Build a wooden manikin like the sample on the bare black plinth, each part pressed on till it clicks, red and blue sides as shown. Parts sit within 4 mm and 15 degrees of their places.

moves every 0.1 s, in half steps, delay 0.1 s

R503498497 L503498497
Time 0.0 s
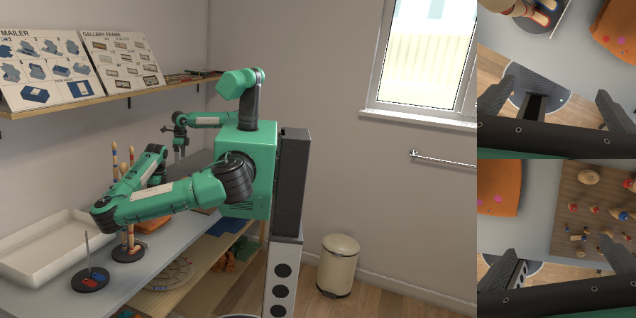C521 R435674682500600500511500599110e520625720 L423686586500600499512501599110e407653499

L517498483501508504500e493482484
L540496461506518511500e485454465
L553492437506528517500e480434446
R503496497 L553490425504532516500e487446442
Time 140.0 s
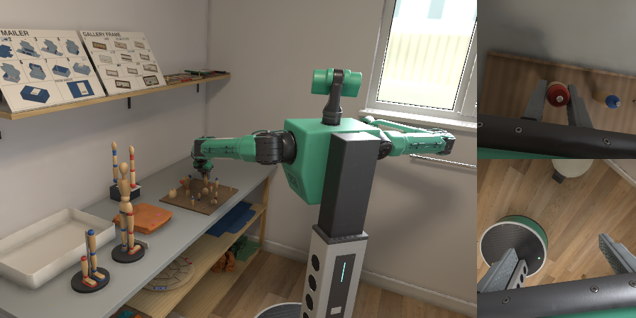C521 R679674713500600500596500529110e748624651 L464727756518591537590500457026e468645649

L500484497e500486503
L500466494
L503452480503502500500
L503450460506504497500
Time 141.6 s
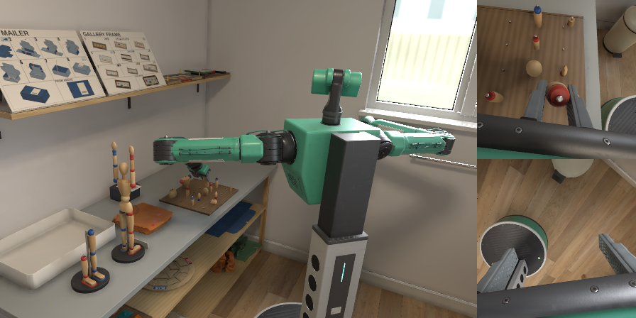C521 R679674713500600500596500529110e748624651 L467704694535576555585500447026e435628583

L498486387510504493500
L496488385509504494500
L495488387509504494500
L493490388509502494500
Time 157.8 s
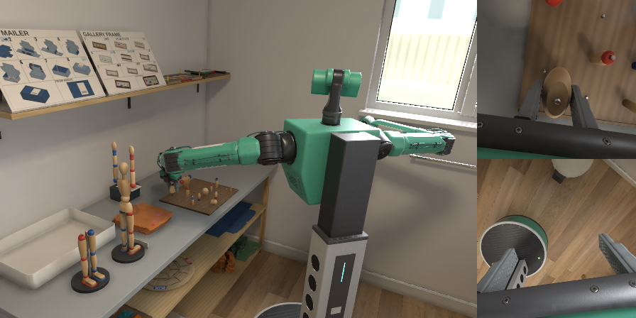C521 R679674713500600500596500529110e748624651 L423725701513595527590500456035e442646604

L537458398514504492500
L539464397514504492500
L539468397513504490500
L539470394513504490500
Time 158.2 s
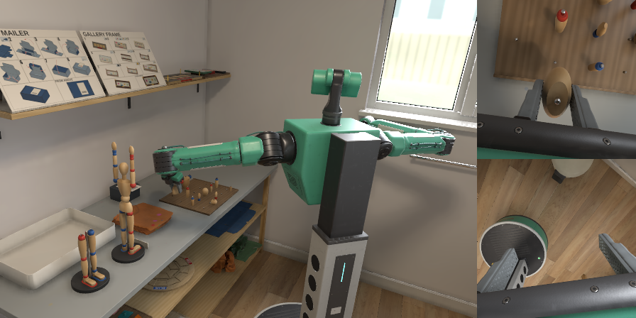C521 R679674713500600500596500529110e748624651 L431717681518591536588501453035e436636578

L537472393514504492500
L537474390514504492500
L534478390511502492500
L534480390511502492500e524426417
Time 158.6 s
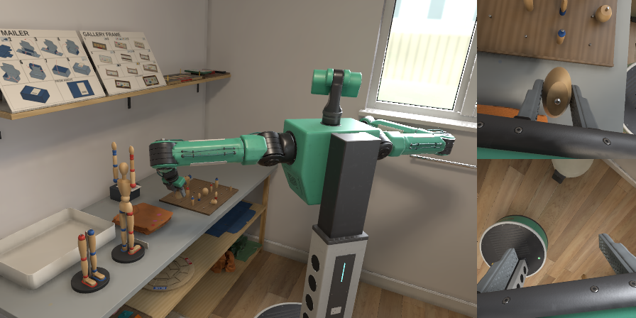C521 R679674713500600500596500529110e748625651 L438711659524586544587500451035e438622556

L533482391511502492500
L530482391513500493500
L529484387510500493500
L526486387509498494500
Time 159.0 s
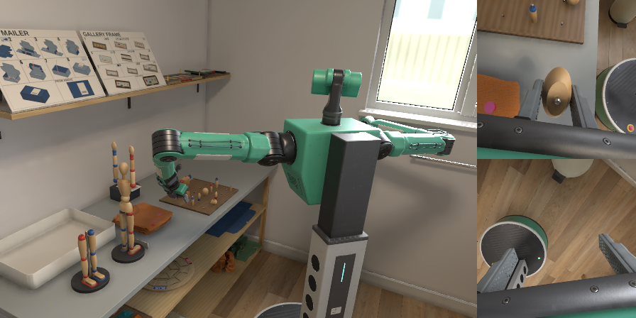C521 R679674713500600500596500529110e748625651 L445708636528581551587500451035e444607539

L524490388507498496500
L520492387507496496500
L514494387506496497500e568496410
L509496387503494497500e577504407
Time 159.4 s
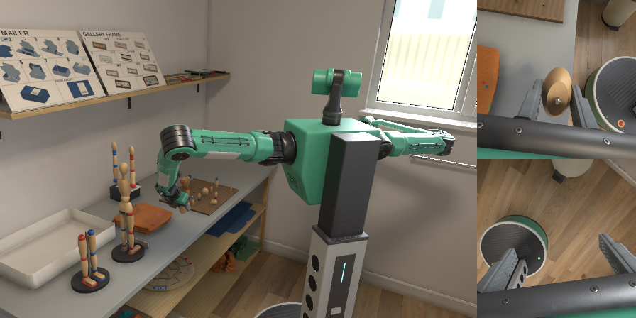C521 R679674713500600500596500529110e748625651 L449706615530577556588500453035e455599523

L502498385501494499500e584512408
L492500384499492501500
L482500385496490501500
L469498390493492501500
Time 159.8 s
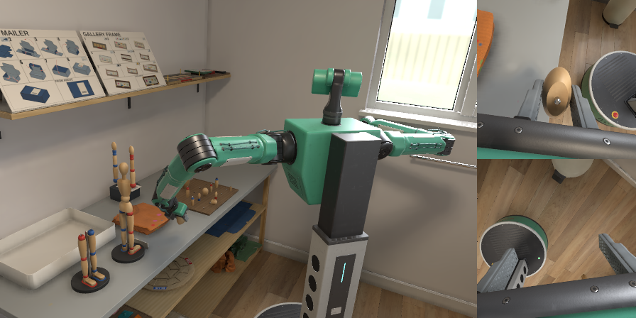C521 R679674713500600500596500529110e748625651 L450706588526576559591500459035e472600503

L455494392492492503500
L442490399487494504500
L431484408486496506500e507478501
L420476416486498506500e496476510
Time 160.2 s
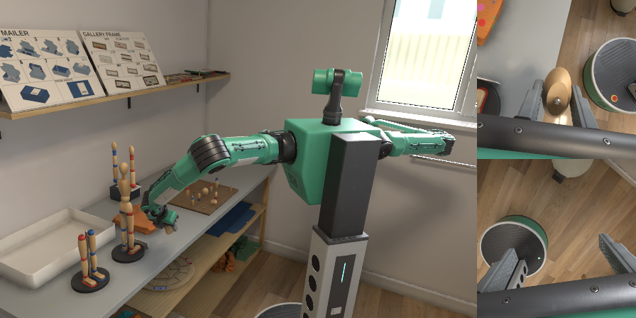C521 R679674713500600500596500529110e748625651 L440705567522581555593500464035e482598497

L414470425486500506500e490480513
L411464433486502506500e480488517
L408462439486504506500e472490523
L407460443484504507500e469490525
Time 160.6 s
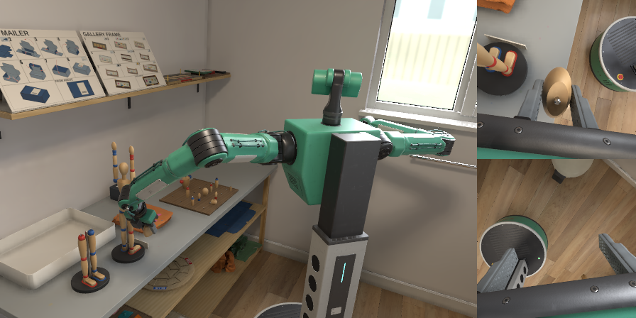C521 R679674713500600500596500529110e748625651 L424699553519586547593500463035e480594499

L407458446484506507500e465492530
L407456449486508506500
L404458452487508507500
L403460453486508508500
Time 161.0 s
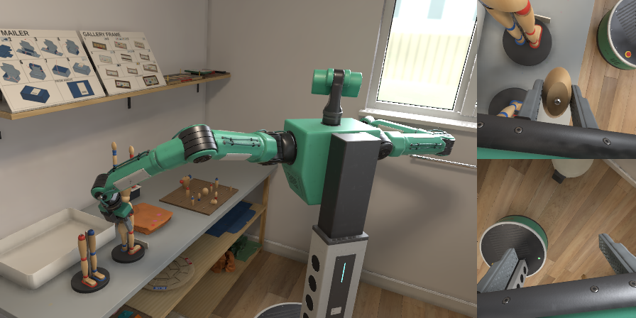C521 R679674713500600500596500529110e748625651 L404690541517591537591499459035e473593505

L401462454486508508500e446514548
L410468460487510507500
L418478466489510506500
L436498473491506506500
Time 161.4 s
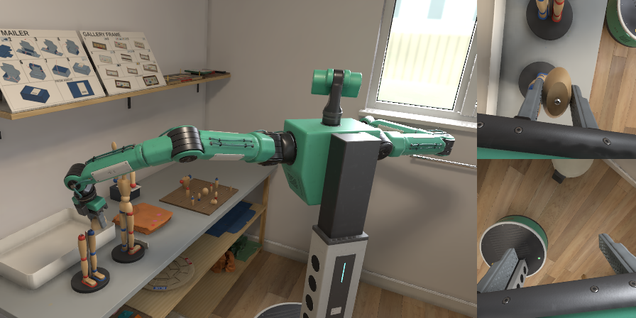C521 R679674713500600500596500529110e748625651 L382682531515595526588500452035e462597514

L458514483493504504500
L480512491
L494504497
hold
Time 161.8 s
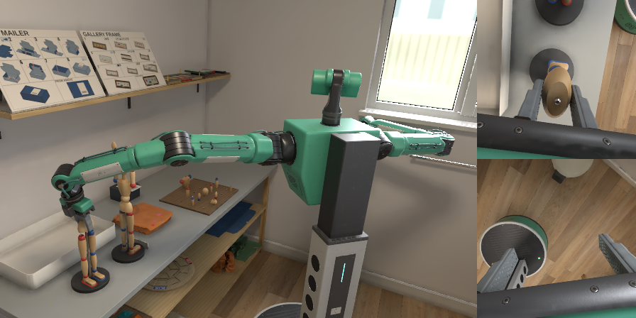C521 R679674713501600500596500529110e748625651 L374684528513597522587499450035e455603522

hold
hold
hold
L500498497503500503500
L501500496504500504500
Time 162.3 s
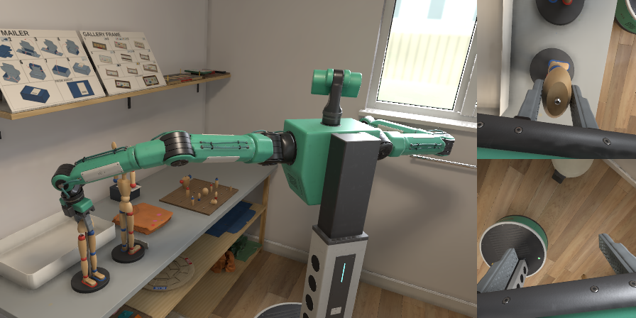C521 R679674713501600500596500529110e748625651 L373684528513597522587500450035e455603522

L501502496
L503502497501500501500
L501504499
L503506500
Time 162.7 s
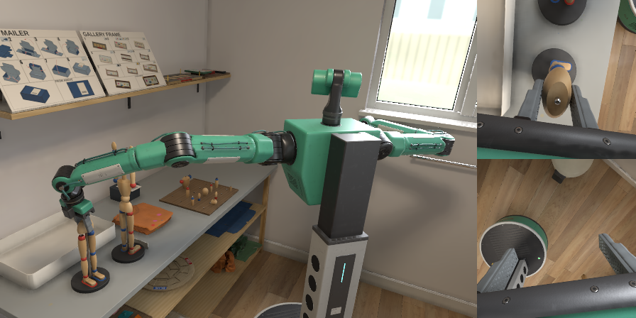C521 R679674713501600500596500529110e748625651 L373685527511596524587502450035e455604521

L503506500
L501508499
L501510499
L503514500
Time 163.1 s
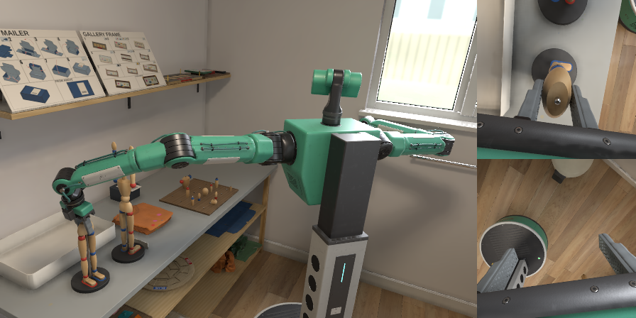C521 R679674713501600500596500529110e748625651 L373687527511596524587502450035e455605521

L504522501
L504532501
L503532503
L504526501
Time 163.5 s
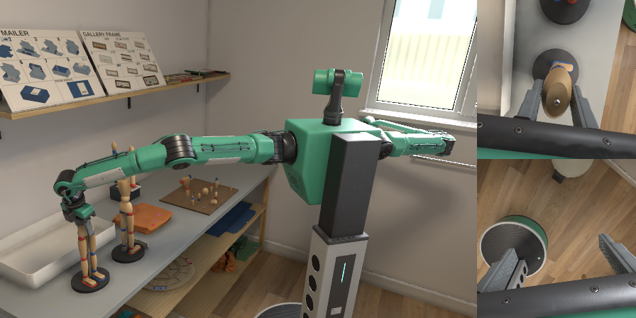C521 R680674713500600500596500529110e748625651 L373688528510596525587504451036e455606521

L501504499
L501488496
L501484496e499486504
hold
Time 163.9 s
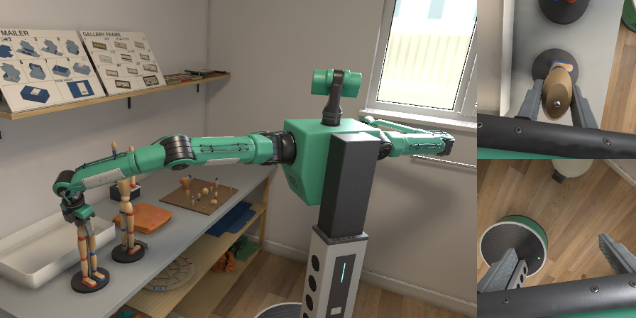C521 R679674713501600500596499529110e748626651 L373689527511596524587503450035e455606521

L506484497
hold
hold
hold
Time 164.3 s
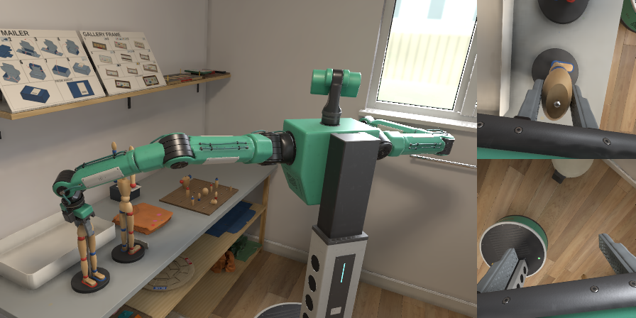C521 R679673713501600500596499529110e748625651 L373689527511596524587502450035e455605521

hold
L504492499
L503498497501500501510
hold
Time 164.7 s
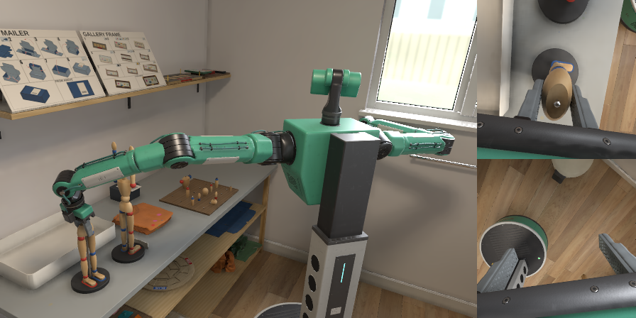C521 R679673713501600500596499529110e748625651 L373689527511596524587502450035e455605521

hold
hold
L501498499499500499500
L500476492499500496500
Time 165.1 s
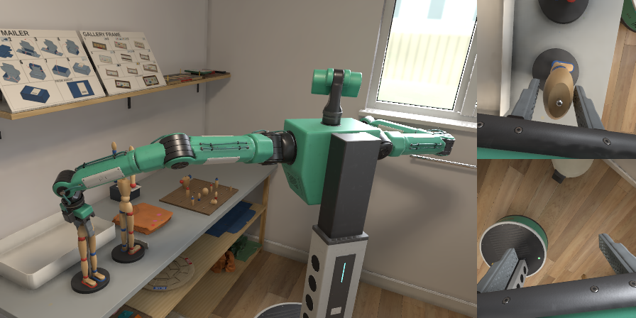C521 R679674713501600500596500529110e748625651 L373689527511596524587503450045e455605521

L500448489497500494500
L511424492497506497500
L528408497499516499500
L548404506500526500500e543432469
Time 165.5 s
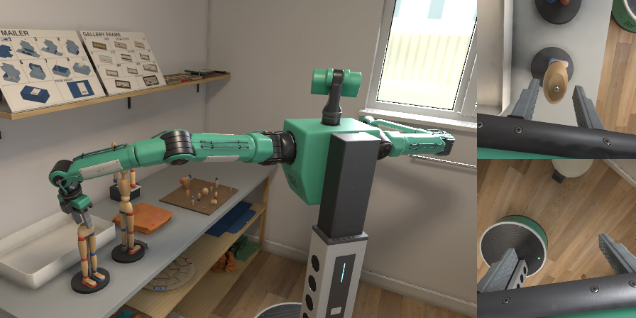C521 R679674713501600500596499529110e748625651 L374677526514597522585500448045e455602521

L565408514500532500503e552422468
L575416521500536500500
L579422526500538500500
L581428527500540500500
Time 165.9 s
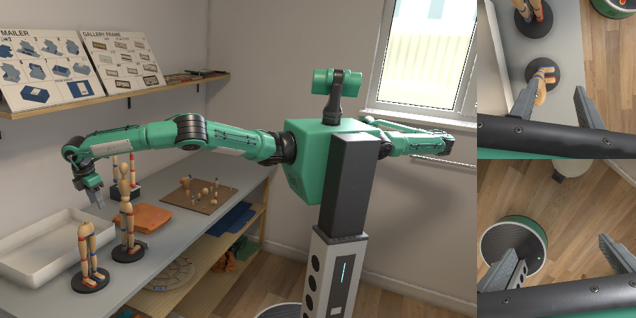C521 R679674713501600500596500529110e748625651 L387658529518597517570500429048e466587515

L581434527500540500500e562446475
L582438529501538501500e562450478
L583442530501538501500e562456478
L588444531500540500500e564462479
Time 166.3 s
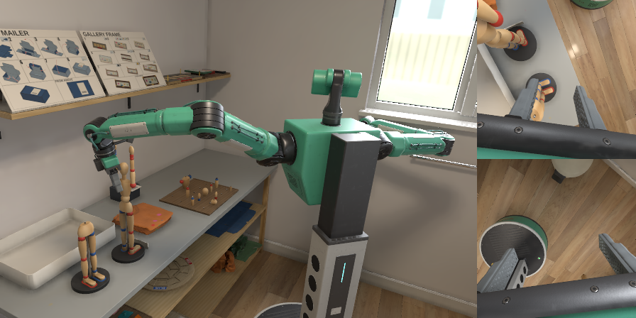C521 R679674713501600500596500529110e748625651 L402647535520597512551500414048e479575509

L588450534500540500500e562472478
L589456538500538503500e561506459
L593462543500538506500e557540444
L593478546500534508500e547572437
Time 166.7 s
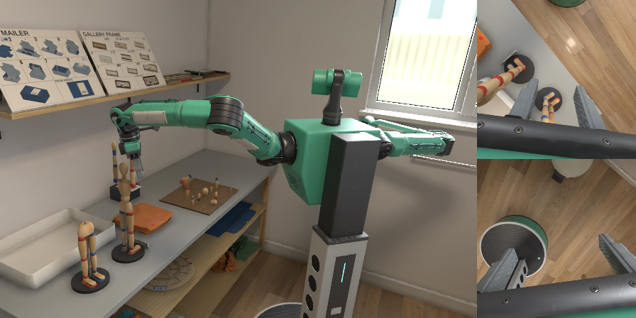C521 R679674713501600500596500529110e748625651 L422635544520598504521499402048e492570503

L592496553500530511500e531594441
L580522561501520513500e516588456
L568544568503512514500e506562475
L555562575501504513500e483564486
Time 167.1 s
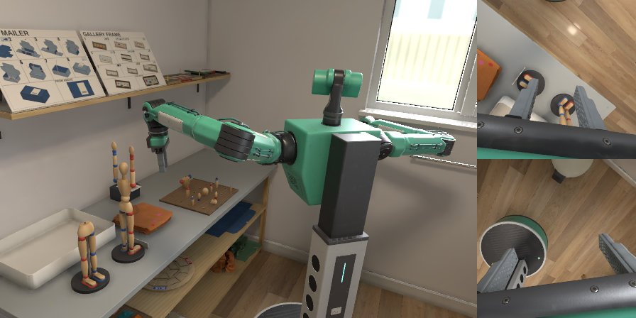C521 R679674713500600500596500529110e748625651 L440636555511599500503499400048e500586492

L544570578501498510500e463562497
L531574582503494508500e452540511
L525572582501494507500e443516522
L524570584501494504500e433508532
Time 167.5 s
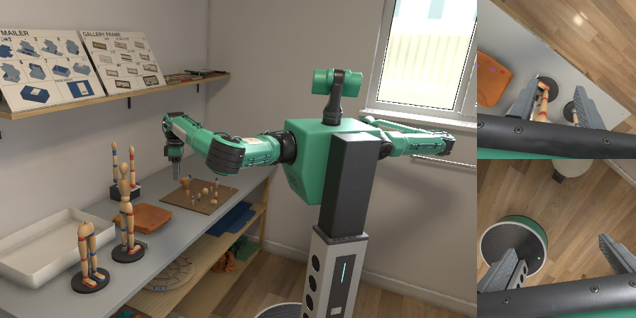C521 R679674713500600500596500529110e748625651 L448651572503600500504500400048e494596491

L524568586501494501500e422506544
L522566588501494499500e414504558
L521562592501494499500e409498568
L521558592501496499500
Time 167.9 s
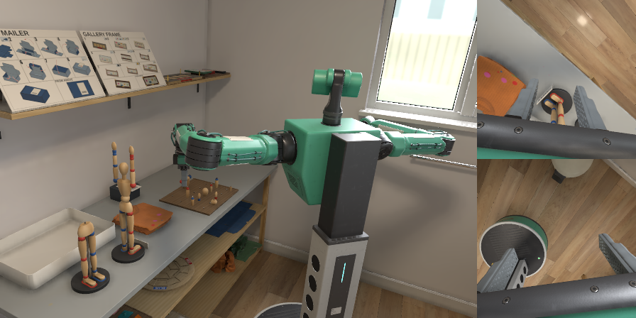C521 R679674713500600500596500529110e748625651 L453665590502600499509499400048e477598500

L522556596503498497500
L522552596501498496500
L522552596501498496500
L521550598503500494500
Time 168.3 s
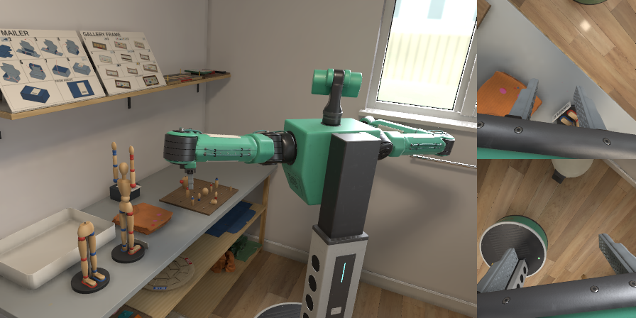C521 R679674713501600500596500529110e748625651 L457677611504600499511499401048e458601518

L521548598501500493500
L522546596501500493500
L524546598503500494500
L522546599503500494500
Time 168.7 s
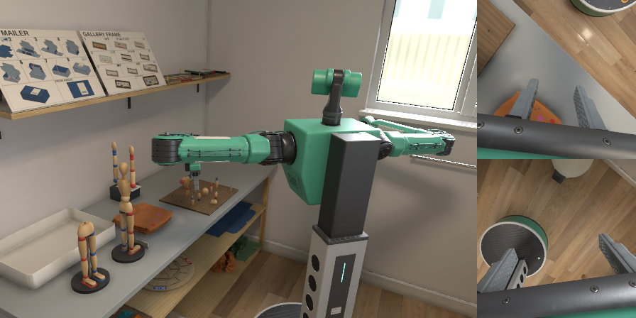C521 R679674713501600500596500529110e748625651 L461686629509600500511499401048e443611540

L524546600503500492500
L522546599503502492500
L522546599501502493500e484550603
L524546598501502493500e493550603
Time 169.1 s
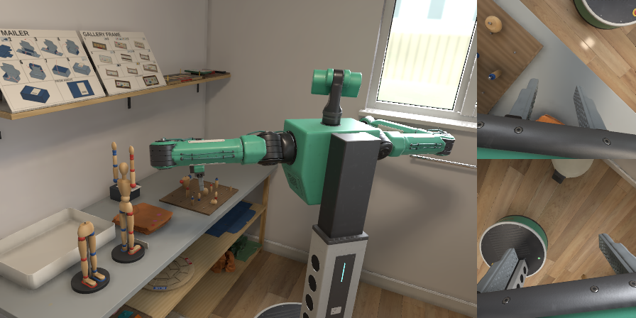C521 R679674713501600500596500529110e748625651 L466698654515599501510499401048e436624562

L524546598503502492500e500546602
L525552596503502492500e507552598
L524550592501502493500e512548595
L525556588501502493500
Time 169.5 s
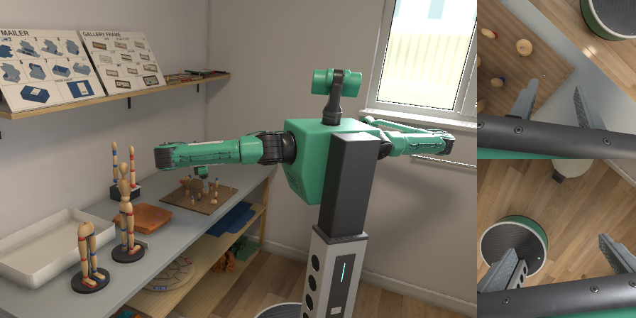C521 R679674713501600500596500529110e748625651 L471708675521598501509499400048e436634584

L522556579501502493500
L520556559503502494500
L515548535
L508528514
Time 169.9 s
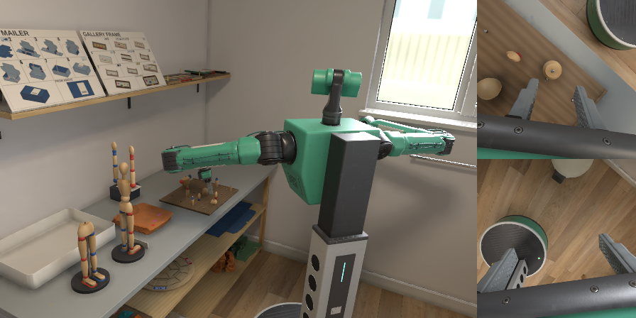C521 R679674713500600500596500529110e748624651 L475720690526597501507499400048e440643601

L501508501
hold
hold
L507528499
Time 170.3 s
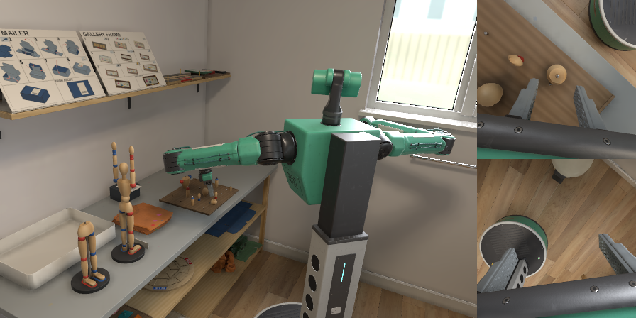C521 R679674713500600500596500529110e748624651 L476723691525597502507500400048e441646603

L513554499
L514560497
L510544499
L508534497
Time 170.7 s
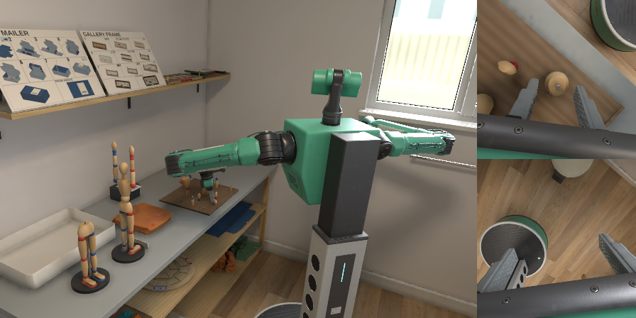C521 R679674713500600500596500529110e748624651 L478731691526597502507500400048e443650605

L507524499
L504514499
L501504499
hold
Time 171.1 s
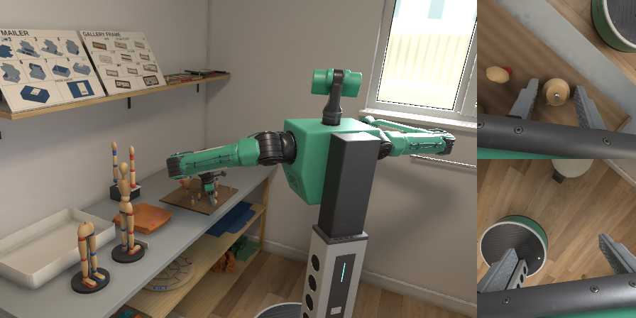C521 R679674713500600500596500529110e748624651 L479737691525597502507500400048e444652606

L500498497500500500460
L500498497500500500460
L499498499500500500460
L499498499500500500490
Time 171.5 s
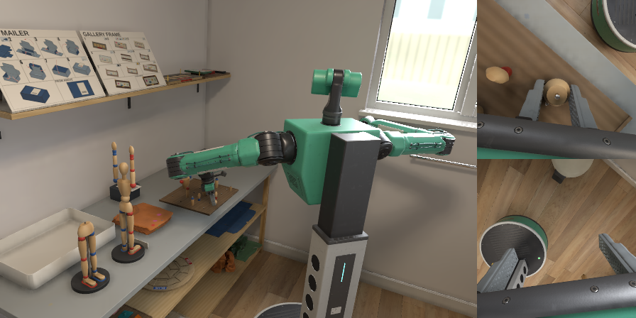C521 R679674713500600500596500529110e748624651 L479738691525597502507500400033e444652606

L500498500500500500490
L501498499500500500490
hold
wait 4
L499482499
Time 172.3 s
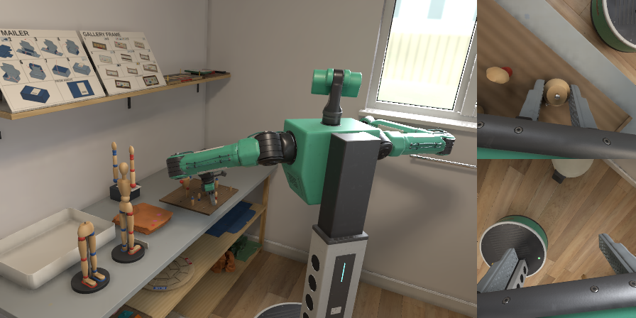C521 R679674713500600500596500529110e748624651 L479737691525597502507500400033e444652606

L499466496e492480494
L497454480
L497456458500500503500
L493462428
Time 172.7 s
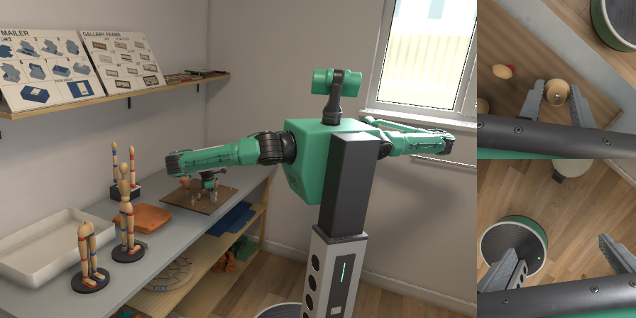C521 R679674713500600500596500529110e748624651 L479733691525597502507500400033e443649604

L489470404500498506500
L485480391499498507500
L485486385499498507500
L485492385499500504500
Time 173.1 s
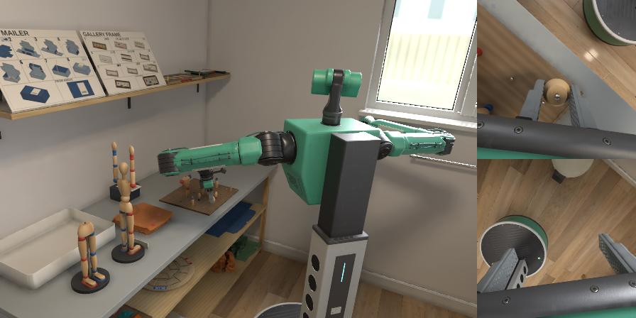C521 R679674713500600500596500529110e748624651 L477726675522598502508500400033e438642587

L483492384499500504500
L485494385499498504500
L483496384500498506500
L481498387499498504500
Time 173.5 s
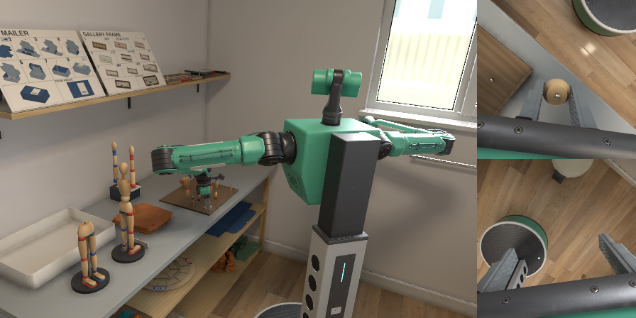C521 R679674713500600500596500529110e748625651 L474724648517599502509500400033e436631567

L479498385499498504500
L479496385499496504500
L476496385
L475496387499496501500e530434428
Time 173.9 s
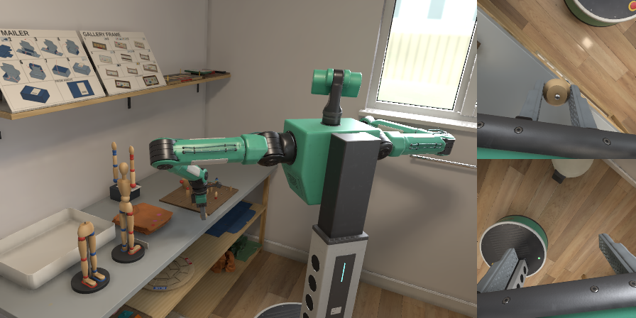C521 R679674713500600500596500529110e748625651 L469724624513599502511500401033e439617550

L473494388
L472492390500496500500
L471492388499494499500
L466488390500494497500
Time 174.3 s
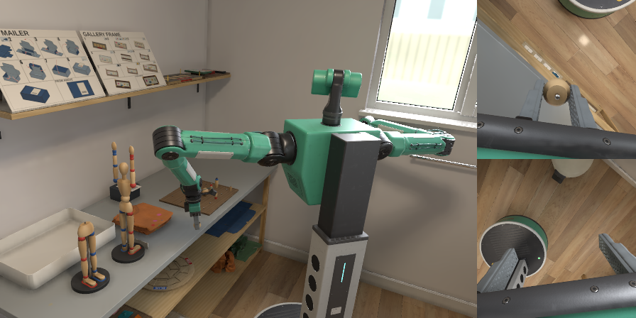C521 R679674713500600500596500529110e748625651 L464723601513599502514500401033e446602536

L462486391500494497500e544438453
L459482394500494494500e545448455
L455480395501492493500e548456455
L451476399501492493500e548468455
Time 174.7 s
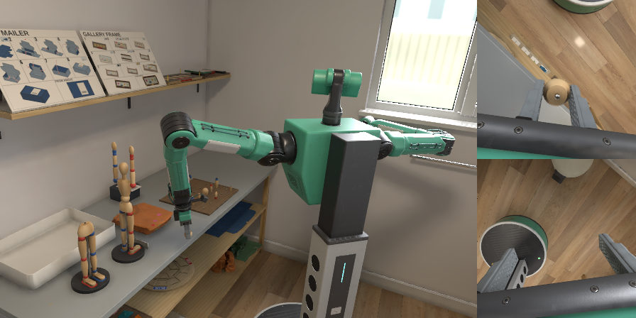C521 R679674713500600500596500529110e748625651 L456720578515599503519500402033e456589526

L448472402500492492500e551482446
L444468406500492492500
L438464412501492490500
L432460418501490490500
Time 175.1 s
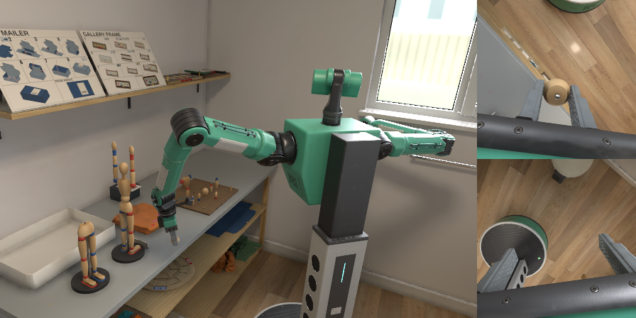C521 R679674713500600500596500529110e748625651 L445715558521598505525500403033e466584515

L430456423501490490500
L427452432501490490500
L422446439501488493500
L418442449501488496500
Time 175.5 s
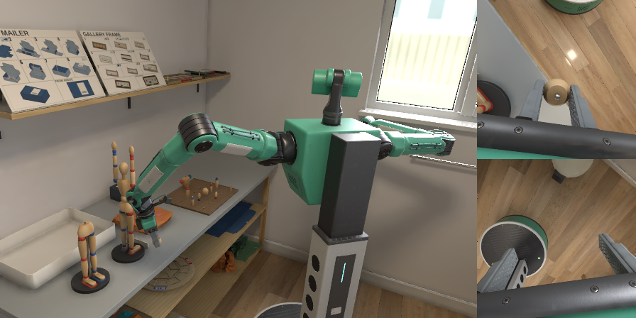C521 R679674713500600500596500529110e748625651 L433707543527596508531500405033e473586508

L415440457501490496500
L414438464500490497500e479510515
L411436470500490500500e473508521
L410434474499490501500e470506527
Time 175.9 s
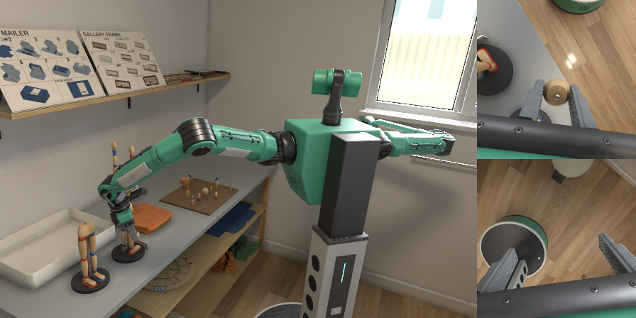C521 R679674713500600500596500529110e748625651 L413693532530595513539500408033e471589509

L410434480497490503500
L408436487497490503500
L408440490497490506500
L411450493496492507500
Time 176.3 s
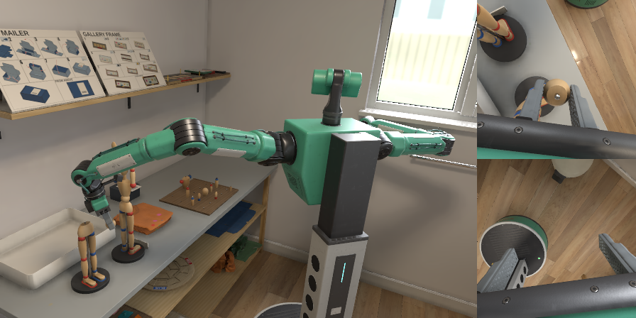C521 R679674713500600500596500529110e748625651 L393679528528595514546499411033e463591515

L419462496496492507500
L438486500497494506500
L459508501
L482512499
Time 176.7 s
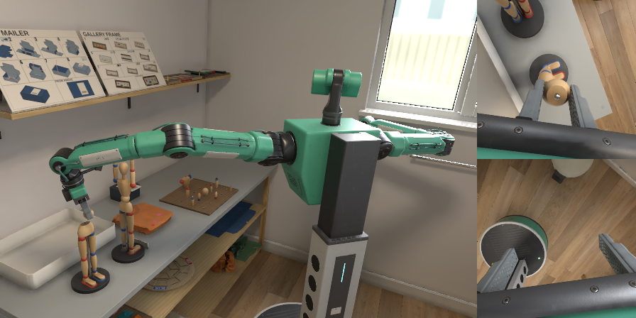C521 R679674713501600500596500529110e748625651 L378671527524596514551500414033e454598524

L496504499499500501500
hold
L504498499
hold
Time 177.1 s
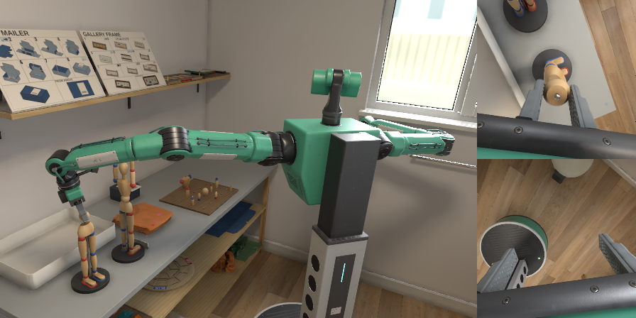C521 R679674713501600500596500529110e748625651 L374673527522597513551499414033e452601527

L503504497
L504508496
L504508496
L503506497
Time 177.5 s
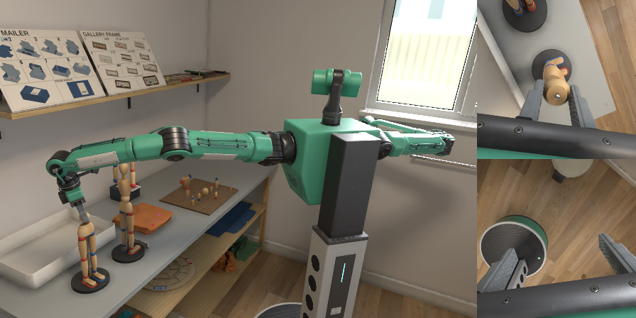C521 R679674713501600500596500529110e748625651 L374674527523597513551499414033e452601527

L501506499
L501508499
L501512499e499498507
L504514499e499498504
